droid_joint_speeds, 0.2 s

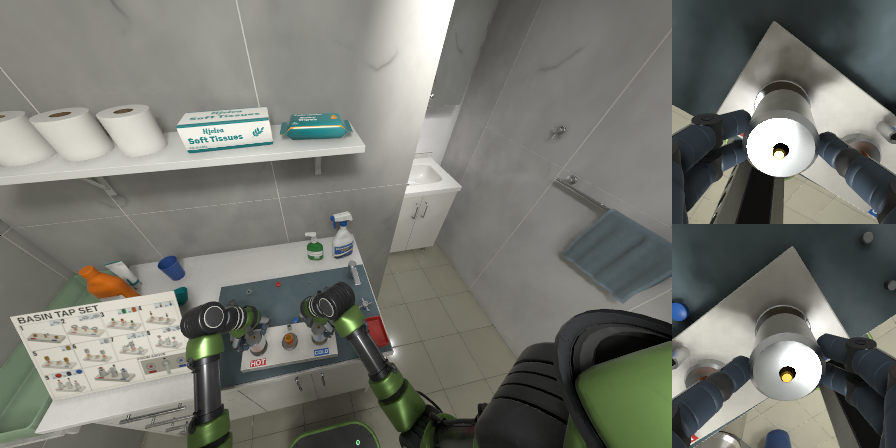R joints -26 -3 119 19 -82 151, 423 -18 1034, -2 -3 -100, -54 -84 3, 43, tips 0 -30 145, 12 30 147, -12 31 146. L joints 5 -7 122 36 -96 123, 431 189 1034, -1 2 -100, 47 -88 -2, 44, tips 0 30 145, 12 -30 147, -12 -31 146. Torso joints 781. Base. Camera 114 -15 1792, 71 -14 -69, -19 -98 0

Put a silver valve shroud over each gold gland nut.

[0.00, -0.02, -0.06, 0.00, 0.07, -0.03, 0.77, 0.000, 0.000, 0.000, 0.000, 0.000, 0.000, 0.000, 0.000, 0.000, 0.00, -0.02, -0.06, -0.01, 0.06, -0.04, 0.77, 0.000, 0.000, 0.000, 0.000, 0.000, 0.000, 0.000, 0.000, 0.000, 0.000, 0.000, 0.000, 0.00]
